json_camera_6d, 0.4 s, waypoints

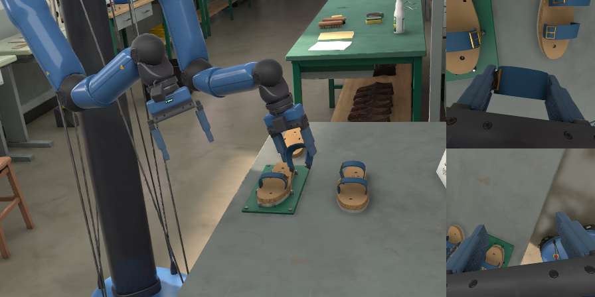R -79 -7 1309, 38 91 15, -92 39 -7, 94. L 195 13 1525, 38 90 21, 80 -20 -56, 68. Base. Camera 741, -10 -92 -37
{"right": {"position": [-0.079, -0.007, 1.309], "rotation": [0.121, 0.115, -0.986, -0.919, 0.389, -0.068], "gripper": 0.094}, "left": {"position": [0.195, 0.013, 1.525], "rotation": [0.462, -0.379, 0.802, 0.804, -0.204, -0.559], "gripper": 0.068}, "base": [0.000, 0.000, 0.000]}

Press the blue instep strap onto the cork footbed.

{"right": {"position": [-0.078, -0.007, 1.310], "rotation": [0.121, 0.114, -0.986, -0.919, 0.389, -0.068], "gripper": 0.094}, "left": {"position": [0.183, -0.006, 1.544], "rotation": [-0.134, -0.189, 0.973, 0.968, -0.233, 0.088], "gripper": 0.050}, "base": [0.000, 0.000, 0.000]}
